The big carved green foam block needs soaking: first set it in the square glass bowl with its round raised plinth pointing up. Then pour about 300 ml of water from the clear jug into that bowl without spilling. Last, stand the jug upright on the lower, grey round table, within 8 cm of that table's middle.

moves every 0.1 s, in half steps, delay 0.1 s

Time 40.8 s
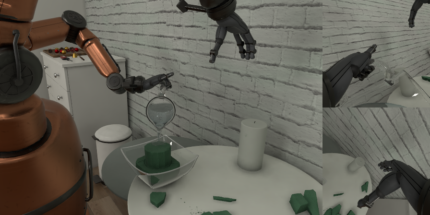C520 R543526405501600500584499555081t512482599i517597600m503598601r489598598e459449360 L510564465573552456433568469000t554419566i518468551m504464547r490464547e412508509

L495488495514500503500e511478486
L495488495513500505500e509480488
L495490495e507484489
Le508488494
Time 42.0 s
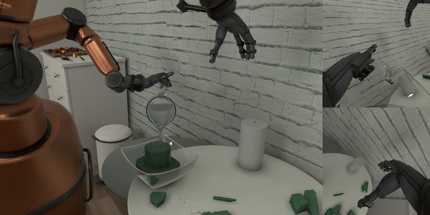C520 R543526405501600500584499555081t512482599i517597600m503598601r489598598e459449360 L510563463574554459434570473000t554419566i518468551m504464547r490464547e413506508

Le508490494
Le508490494
Le508490494
L497492503505500503500e506492493
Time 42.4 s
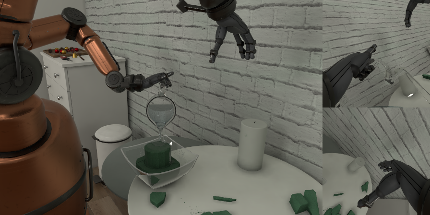C520 R543526405501600500584499555081t512482599i517597600m503598601r489598598e459449360 L510563463574554459434570473000t554419566i518468551m504464547r490464547e413506508

L496496507501500504500e503498495
L497500512495500505500e500504498
L498506516488500505500e498512501
L500506518484500506500e497518503
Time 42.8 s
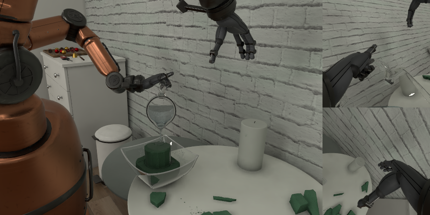C520 R543526405501600500584500555081t512482599i517597600m503598601r489598598e459449360 L510564465574551456434568469000t554419566i518468551m504464547r490464546e412509509

L498506524480500508500e490516506
L500500527478500507500e488514505
L500492527475500509500e491510504
L500480525473500508500e486502505
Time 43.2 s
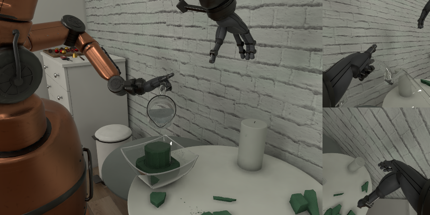C520 R543526405501600500584500555081t512482599i517597600m503598601r489598598e459449360 L511566470573544447432559456000t554419566i518468551m504464547r490464546e408514512

L499476522474500506500r500498497e489500504
L499480520474500506500e489500504
L500482518476500507500e496498501
L498486516480500508500e498498500
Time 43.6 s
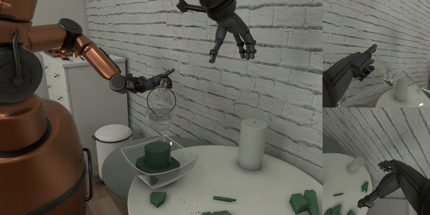C520 R543526405501600500584499555081t512482599i517597600m503598601r489598598e459449360 L511562474572532438431546444000t554419566i518468551m504464547r490464546e405516513

L499482512482500506500e498496500
L498480508486500507500e498492500
L497478505490500506500e500490498
L497484503493500504500e498492500
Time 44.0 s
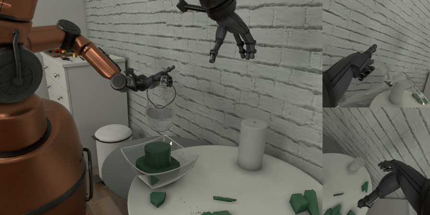C520 R543525405501600500584499555081t512482599i517597600m503598601r489598598e459449360 L511560477571524434431537438000t555419567i518469551m504464547r490464545e403517514

L497488503497500505500e505492497
Le505490497
L498494500e505492497
Le507492497
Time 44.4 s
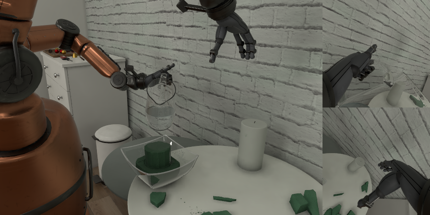C520 R543526405501600500584499555081t512482599i517597600m503598601r489598598e459449360 L511559477571522433430535437000t555419567i518469551m504464547r490464545e403517514

L498492500499500504500e505490497
Lr500498497e505490497
Le505490497
L498494500503500507500e505490497
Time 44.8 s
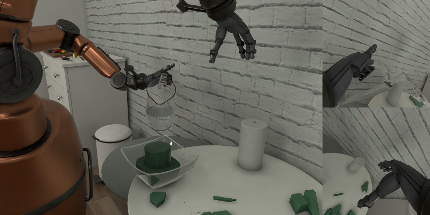C520 R543526405501600500584499555081t512482599i517597600m503598601r489598598e459449360 L511558477571521433431535437000t555419567i518469551m504464547r490464545e403517514

L497496497505500505500e505492497
L497498495509500504500e512490495
L497502493516500504500e512490495
L497502493518500502500e514486493
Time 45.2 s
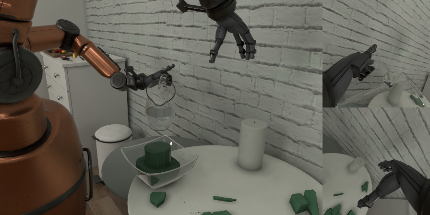C520 R543525405501600500584499555081t512482599i517597600m503598601r489598598e459449360 L511559476571524434431538438000t555419567i518469551m504464547r490464545e404516513

L495506488520500503500
L495504486524500504500
L497506485526500504500
L497508485526500502500
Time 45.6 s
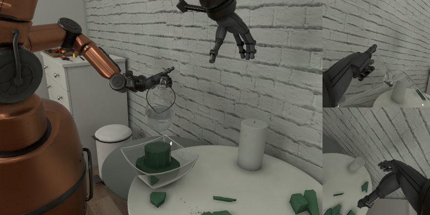C520 R543526405501600500584499555081t512482599i517597600m503598601r489598598e459449360 L511563474572534440431549446000t555419567i518469551m504464547r490464545e406514512

L495506485524502502500
L496506483524502502500
L496506483524500502500
L496504483524500504500
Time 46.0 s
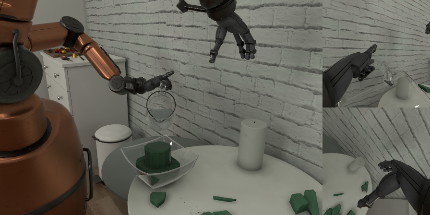C520 R543526405501600500584499555081t512482599i517597600m503598601r489598598e459449360 L511565471572541445432557454000t555419567i518468551m504464547r490464545e409514511

L495496485524500504500
L495486485522500501500
L495482486520500503500
L495482486520500503500
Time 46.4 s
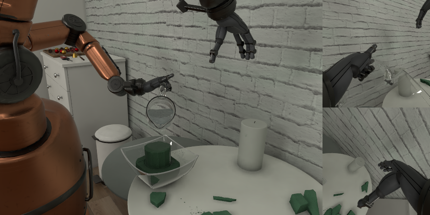C520 R543526405501600500584499555081t512482599i517597600m503598601r489598598e459449360 L510566467573548451433564462000t555419566i518468551m504464547r490464545e412510510

L497482487520500503500
L496484489518500502500
L496486491516500504500
L496486491516500504500
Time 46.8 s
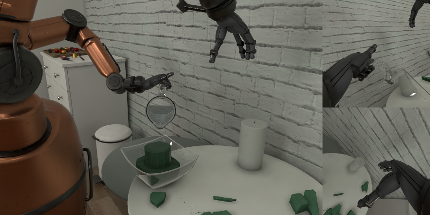C520 R543526405501600500584499555081t512482599i517597600m503598601r489598598e459449360 L510564465574552456434568469000t555419566i518468551m504464547r490465545e413507508

L496486491516500504500
L497488493514500503500
L497490495
L496492499507500504500
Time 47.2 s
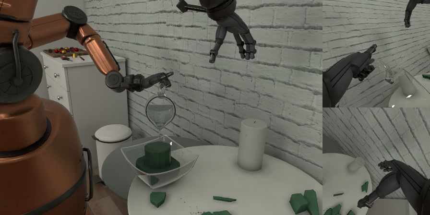C520 R543526405501600500584499555081t512482599i517597600m503598601r489598598e459449360 L510563463574554460434570474000t555419566i518468551m504464547r490465545e414505507

hold
hold
hold
hold
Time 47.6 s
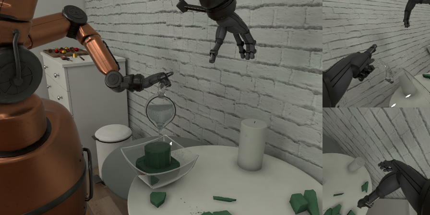C520 R543526405501600500584499555081t512482599i517597600m503598601r489598598e459449360 L510562463574555460434571474000t555419566i518468551m504464547r490465545e414504507

hold
hold
L499496506501500504500
L499500512495500505500
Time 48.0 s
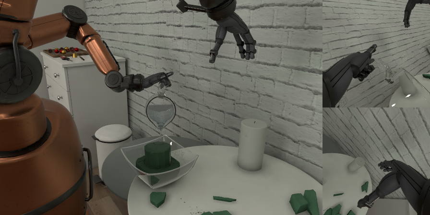C520 R543526405501600500584499555081t512482599i517597600m503598601r489598598e459449360 L510562463574554460434570474000t555419566i518468551m504464547r490465545e414505507

L500504516488500505500
L499506520485500505500
L498510524480500506500
L500508527476500507500
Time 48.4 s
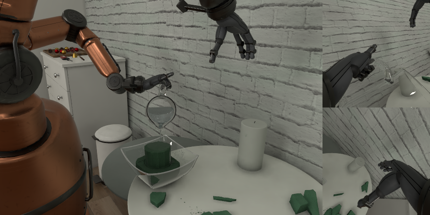C520 R543526405501600500584499555081t512482599i517597600m503598601r489598598e459449360 L510565467573549453433566465000t555419566i518468551m504464547r490465545e411511510

L500494527473500508500
L500480527471500508500
L501476523471500508500
L501480521474500506500
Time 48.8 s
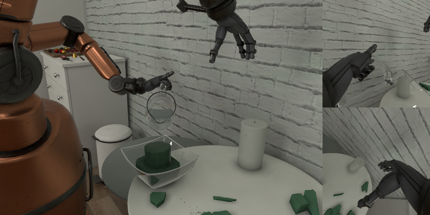C520 R543526405501600500584499555081t512482599i517597600m503598601r489598598e459449360 L511564472572538442432553450000t555419566i518468551m504464547r490465545e407514512

L500484518476500507500
L498484516478500507500
L499482512480500506500
L500480510485498505500
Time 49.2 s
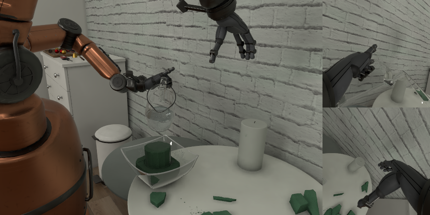C520 R543526405501600500584499555081t512482599i517597600m503598601r489598598e459449360 L511561476571527435430541441000t555420567i518468551m504464547r490464545e404516513

L498482508488500505500
L499484504492500506500
L500488502
L498492500499500504500
